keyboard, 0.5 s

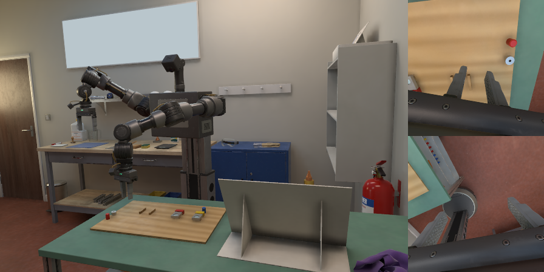R -665 167 1698, 0 100 0, -87 0 50, 110. L -367 442 1324, 0 100 0, -80 0 59, 34. Base. Camera 557, -1 14 99, 100 4 0

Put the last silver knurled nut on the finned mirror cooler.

R> a1 w1 L> a1 w1 B 0 0 -8.1
